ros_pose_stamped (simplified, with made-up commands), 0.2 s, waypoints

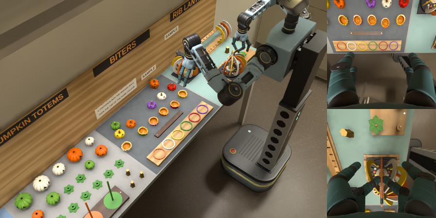R 360 -121 157, 0 -2 -100, -100 -1 0, 87, tips 19 -52 131, 19 51 131, -19 8 130, -19 -8 130. L 338 458 339, 0 0 -100, 0 -100 0, 112, tips 19 66 131, 19 -66 131, -19 -66 131, -19 66 131. Base. Camera -385 1499 1514, 44 -50 -75, -76 -64 -2
right_pose: {position: {x: 0.3598, y: -0.1206, z: 0.1572}, orientation: {x: 0.712, y: -0.702, z: 0.008, w: 0.006}}
right_gripper: {position: 0.0869}
right_thumb: {thumb_x: 0.0186, thumb_y: -0.0518, thumb_z: 0.1307}
right_index: {index_x: 0.0186, index_y: 0.0514, index_z: 0.1312}
right_middle: {middle_x: -0.0186, middle_y: 0.0084, middle_z: 0.1296}
right_ring: {ring_x: -0.0186, ring_y: -0.0079, ring_z: 0.1297}
left_pose: {position: {x: 0.3381, y: 0.4581, z: 0.3393}, orientation: {x: 1.000, y: 0.000, z: 0.001, w: 0.002}}
left_gripper: {position: 0.1117}
left_thumb: {thumb_x: 0.0186, thumb_y: 0.0661, thumb_z: 0.1311}
left_index: {index_x: 0.0186, index_y: -0.0661, index_z: 0.1310}
left_middle: {middle_x: -0.0186, middle_y: -0.0661, middle_z: 0.1310}
left_ring: {ring_x: -0.0186, ring_y: 0.0661, ring_z: 0.1311}
base: {forward: 0.0000, left: 0.0000, turn_left: 0.000}

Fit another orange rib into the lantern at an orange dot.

right_pose: {position: {x: 0.3598, y: -0.1211, z: 0.1548}, orientation: {x: 0.712, y: -0.702, z: 0.008, w: 0.006}}
right_gripper: {position: 0.0866}
right_index: {index_x: 0.0186, index_y: 0.0514, index_z: 0.1311}
right_middle: {middle_x: -0.0186, middle_y: 0.0031, middle_z: 0.1272}
right_ring: {ring_x: -0.0186, ring_y: -0.0026, ring_z: 0.1272}
left_pose: {position: {x: 0.3383, y: 0.4581, z: 0.3393}, orientation: {x: 1.000, y: 0.000, z: 0.001, w: 0.002}}
base: {forward: 0.0000, left: 0.0001, turn_left: 0.000}
